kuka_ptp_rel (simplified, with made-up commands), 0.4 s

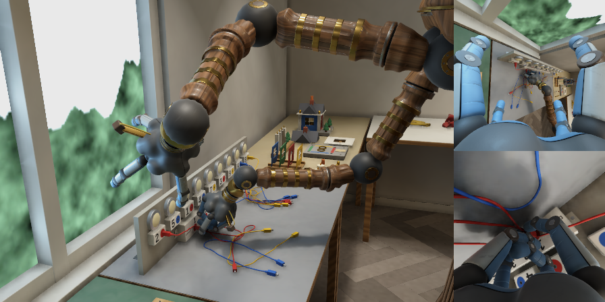R joints -17 22 -10 73 -16 -60 31, 825 14 29, 63 0 -78, 78 1 63, 0, tips 0 19 150, 10 -13 170, 0 -24 110, -9 -14 171. L joints -5 103 112 104 -61 -114 58, 704 455 439, 61 -61 -51, 56 -13 82, 195, tips 0 110 179, 110 0 179, 0 -110 179, -110 0 179. Torso joints 423. Base. Camera 186 1275 747, 37 -88 -29, -93 -38 -3

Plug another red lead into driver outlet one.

R: PTP_REL {A1 -0.18, A2 -2.36, A3 -0.16, A4 3.24, A5 -0.52, A6 -0.95, A7 0.23}
R: SET_thumb({thumb_x 0.0, thumb_y -0.3, thumb_z 1.9})
R: SET_ring({ring_x 1.1, ring_y -0.4, ring_z -0.7})
L: PTP_REL {A1 0.02, A2 0.06, A3 -0.07, A4 0.24, A5 -0.08, A6 -0.20, A7 -0.21}
SET_base({forward 0.7, left -0.1, turn_left -0.02})
